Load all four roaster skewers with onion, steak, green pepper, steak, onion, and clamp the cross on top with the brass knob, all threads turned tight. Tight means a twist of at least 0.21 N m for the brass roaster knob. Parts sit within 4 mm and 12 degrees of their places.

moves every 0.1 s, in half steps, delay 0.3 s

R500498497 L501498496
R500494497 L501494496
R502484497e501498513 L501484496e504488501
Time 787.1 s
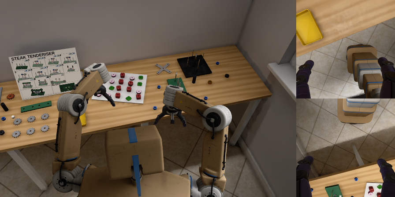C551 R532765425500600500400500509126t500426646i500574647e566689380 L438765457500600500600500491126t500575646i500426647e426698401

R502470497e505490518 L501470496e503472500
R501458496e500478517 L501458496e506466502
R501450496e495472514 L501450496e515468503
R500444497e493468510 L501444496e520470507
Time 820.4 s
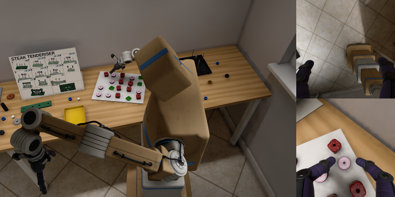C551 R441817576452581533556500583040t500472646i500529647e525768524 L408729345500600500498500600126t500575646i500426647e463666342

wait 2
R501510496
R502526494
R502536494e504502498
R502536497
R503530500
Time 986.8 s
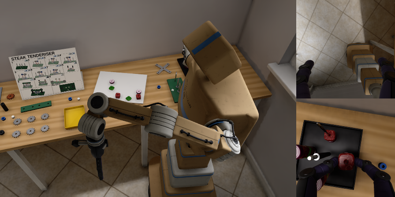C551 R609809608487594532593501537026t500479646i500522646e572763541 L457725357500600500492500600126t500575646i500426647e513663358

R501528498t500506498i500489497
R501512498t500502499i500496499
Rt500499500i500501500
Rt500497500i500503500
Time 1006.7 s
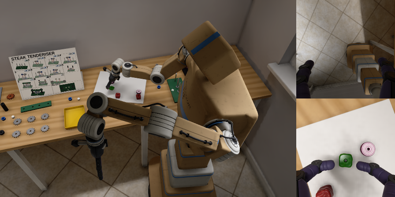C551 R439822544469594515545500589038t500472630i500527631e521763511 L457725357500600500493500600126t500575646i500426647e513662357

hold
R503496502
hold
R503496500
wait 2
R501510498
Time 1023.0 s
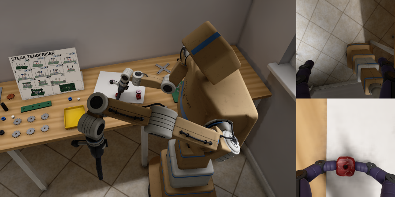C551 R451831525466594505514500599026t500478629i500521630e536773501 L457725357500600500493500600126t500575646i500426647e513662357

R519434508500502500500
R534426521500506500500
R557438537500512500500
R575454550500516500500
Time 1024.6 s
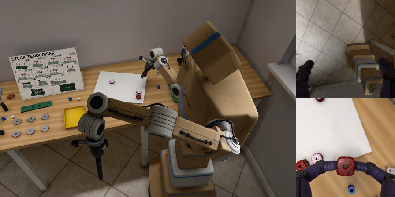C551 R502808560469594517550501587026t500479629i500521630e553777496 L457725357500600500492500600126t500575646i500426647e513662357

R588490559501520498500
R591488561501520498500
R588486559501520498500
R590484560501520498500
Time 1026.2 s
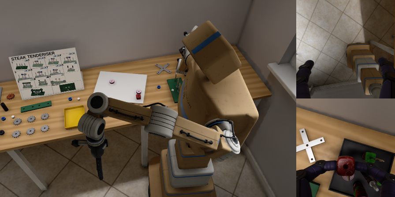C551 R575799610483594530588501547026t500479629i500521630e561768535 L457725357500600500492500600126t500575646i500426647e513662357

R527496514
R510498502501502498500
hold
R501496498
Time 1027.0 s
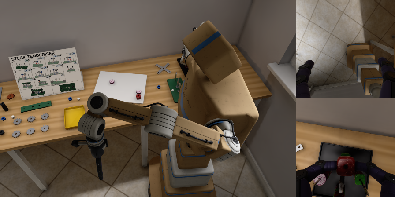C551 R590799620487594532593500537026t500479629i500521630e567761545 L457725357500600500492500600126t500575646i500426647e513662357

R502512497
R502516497
R501522498
R501534498
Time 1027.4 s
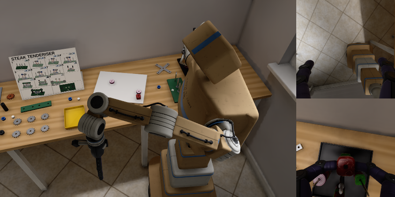C551 R590800620487594532593500537026t500479629i500521630e567761544 L457725357500600500493500600126t500575646i500426647e513662357

R503546500
R504552498
R502554497
R501544498
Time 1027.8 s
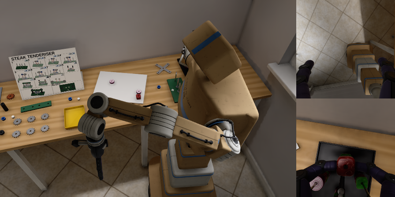C551 R590806620487594532593501537026t500479629i500521630e566762544 L457725357500600500492500600126t500575646i500426647e513662357

R501526498t500504499i500493497
R502512497t500501500i500497499
Rt500499500i500501500
Rt500497499i500503500
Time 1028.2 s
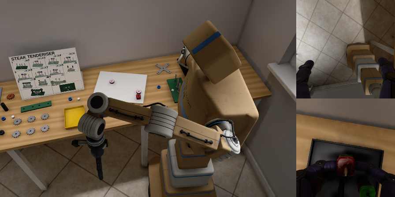C551 R590817620487594532593501537026t500479629i500521630e564762544 L457725357500600500493500600126t500575646i500426647e513662357

Rt500495500i500505500
hold
Rt500498500
hold
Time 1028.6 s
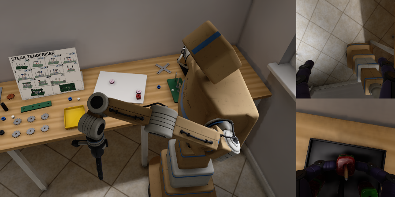C551 R590819620487594532593500537030t500476630i500523631e564762544 L457725357500600500492500600126t500575646i500426647e513662357

hold
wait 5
R501474498
R501448498
R502424497
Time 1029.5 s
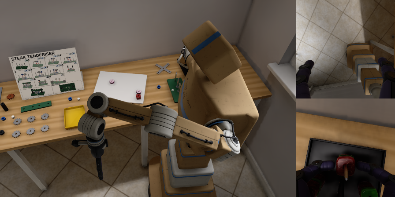C551 R590819620487594532593500537037t500473630i500527631e564762544 L457725357500600500492500600126t500575646i500426647e513662358

R499410494500502500500
R472422481498506499500
R440448463497508500500
R421476449497510500500
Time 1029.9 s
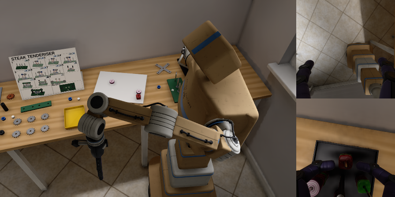C551 R590804620488594533593500536037t500473630i500527631e566762543 L457725357500600500492500600126t500575646i500426647e513662357

R412498444496510502500
R410510440496510502500
R411514438496508502500e496528439
R414516435
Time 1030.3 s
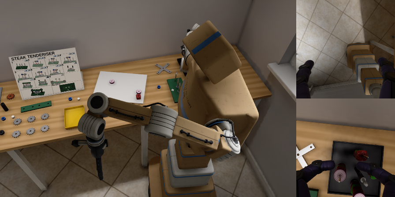C551 R574798610491594532596499529037t500473630i500527631e566769533 L457725357500600500492500600126t500575646i500426647e513662358

R415518433496500502500
R416520432
R419522431497500500500
R420520429497500500500
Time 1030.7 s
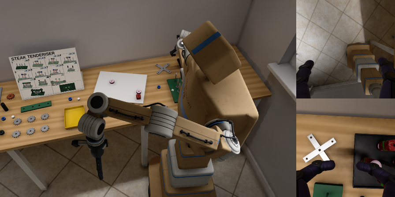C551 R554802596493595530597499526037t500473630i500527631e567774520 L457725357500600500493500600126t500575646i500426647e513662358

R421516428496498502500
R421512425496498502500
R421510421496498502500
R424506420496498502500
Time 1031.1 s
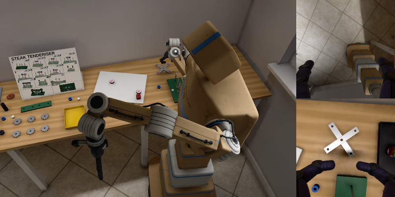C551 R536807581493596529597499526037t500473630i500527631e573775513 L457725357500600500492500600126t500575646i500426647e513662358

R425502418496498502500
R428500418494500501500
R429500414494502501500
R431500413496504502500
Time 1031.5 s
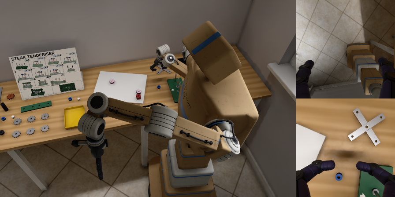C551 R519809564493596527596499527037t500473630i500527631e578774516 L457725357500600500492500600126t500575646i500426647e513662358

R433502411496506502500
R434504413494512501500
R437508412494516501500
R442514416496518499500
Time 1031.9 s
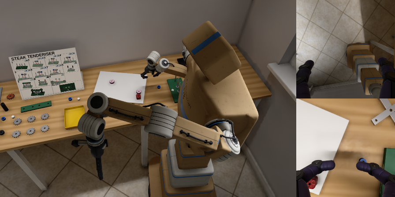C551 R504810546494597525597500524037t500473630i500527631e571773523 L457725357500600500492500600126t500575646i500426647e513662358

R447520422497518500500
R462528439496514502500
R479530463496508502500
R491520481
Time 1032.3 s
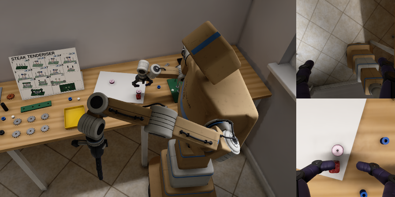C551 R491813528498597524599499511037t500473630i500527631e557773524 L457725357500600500493500600126t500575646i500426647e513662358

hold
hold
hold
hold
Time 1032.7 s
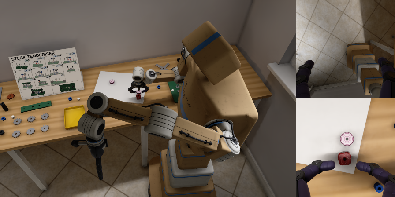C551 R488818523498597523600500507037t500473630i500527631e554774521 L457725357500600500493500600126t500575646i500426647e513662358

hold
R501510498500490500500
R501524498500480500500
R501538498500480500500
R503546500502486501500e507502493
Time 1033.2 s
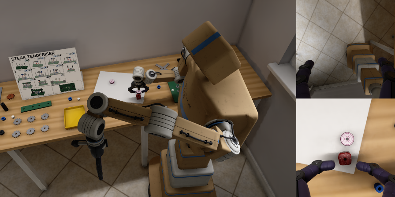C551 R488819523498597522599500510037t500473630i500527631e555774521 L457725357500600500492500600126t500575646i500426647e513662358

R502540501502492501500e502500497
R502530501e499502494
R501514498e497502493
Re497500498
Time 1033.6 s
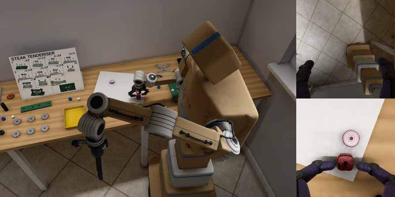C551 R488828523496597522598499521037t500473630i500527631e557774519 L457725357500600500493500600126t500575646i500426647e513662357

hold
Rt500506501i500495500
R503498500
Rt500505500i500495500
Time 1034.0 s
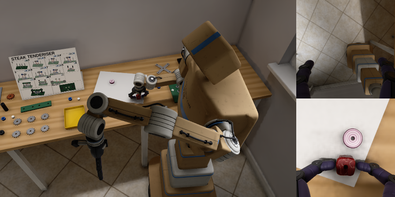C551 R488831523495597522598500522037t500473630i500527631e557775518 L457725357500600500493500600126t500575646i500426647e513662357

Rt500498499i500499499
Rt500500498i500496498
Rt500503498i500493497
Rt500505498i500492497
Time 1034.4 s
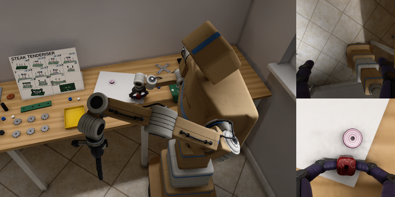C551 R488831523495597522598500522029t500477630i500523631e557775518 L457725357500600500492500600126t500575646i500426647e513662357

hold
Rt500506498i500492497
hold
Ri500492497
R501492498
R503474500
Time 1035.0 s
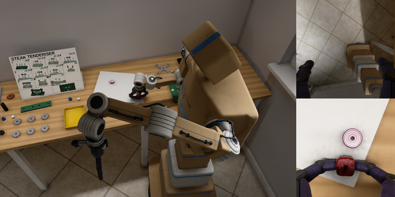C551 R488831523495597522598500522026t500478629i500521630e557775518 L457725357500600500493500600126t500575646i500426647e513662357

R502450504
R506432523500498500500
R511426547500496500500
R518442576500494500500
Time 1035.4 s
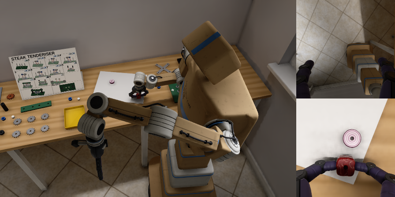C551 R488825523495597522598500522026t500478629i500521630e557774521 L457725357500600500492500600126t500575646i500426647e513662357

R523462596498492499500
R527474602501494498500
R531478602503496500500
R537482604
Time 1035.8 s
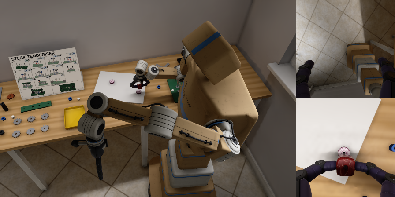C551 R491813539493598521597501526026t500478629i500521630e559773523 L457725357500600500493500600126t500575646i500426647e513662357

R543486599
R549488600501504498500
R554492597501508498500
R560494596503512500500
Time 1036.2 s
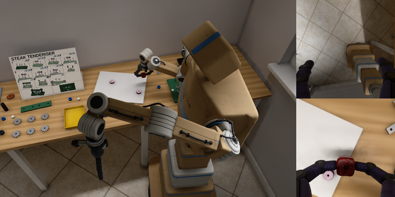C551 R498810561493598521596501528026t500478629i500521630e560773523 L457725357500600500492500600126t500575646i500426647e513662357

R565494592503514500500
R568494584503516500500
R575494582503520500500
R582490574503526500500
